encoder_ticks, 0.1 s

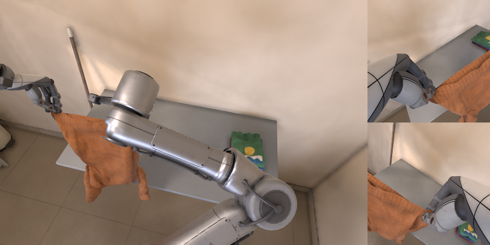R joints 84 71 -34 132 101 -96 81, 487 -161 578, -19 18 -96, 98 13 -17, 0, tips 19 50 131, 17 64 136, 5 57 134, -11 54 132. L joints 116 74 -73 132 104 -73 84, 489 99 579, -19 -19 -96, -98 14 17, 0, tips 20 -55 130, 23 -62 137, 6 -58 136, -11 -51 132. Torso joints 893. Base. Camera 132 -386 1104, 60 13 -79, 22 -98 1
3002,2857,1665,3554,3202,957,2970,0,19,50,131,17,64,136,5,57,134,-11,54,132,3364,2889,1214,3550,3233,1213,3003,0,20,-55,130,23,-62,137,6,-58,136,-11,-51,132,893,0,0,2048

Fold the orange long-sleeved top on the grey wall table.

2996,2860,1665,3561,3203,961,2973,0,21,74,118,22,40,126,6,50,130,-11,54,132,3358,2890,1213,3559,3228,1217,3008,0,22,-77,117,21,-37,126,6,-46,129,-11,-52,132,893,0,0,2048
